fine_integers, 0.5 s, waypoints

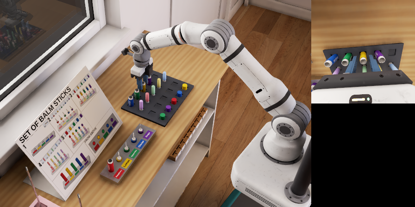R 707 63 849, -1 -1 -100, 16 -99 1, 36. Camera -202 1101 2148, 44 -54 -72, -78 -63 0
70653,6347,84920,31240,2571,-188,3580

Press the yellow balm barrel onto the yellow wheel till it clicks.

70595,6289,84154,31357,2513,-73,0
